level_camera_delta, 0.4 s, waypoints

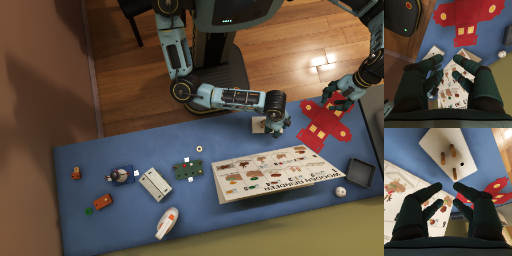R 343 1035 191, 32 93 -19, 57 -3 82, 19, tips 18 -18 131, 19 17 131, -19 17 131, -19 -17 131. L 494 901 262, -18 96 -20, 68 -3 -74, 17, tips 18 17 131, 19 -16 131, -19 -17 131, -19 16 131. Base. Camera 1869, 0 98 18, 100 0 0

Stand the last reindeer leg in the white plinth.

R348456437500514502501t500500500i500500500m500500500r500500500 L500500500500500500499i500500500m500500500r500501500 B500500500
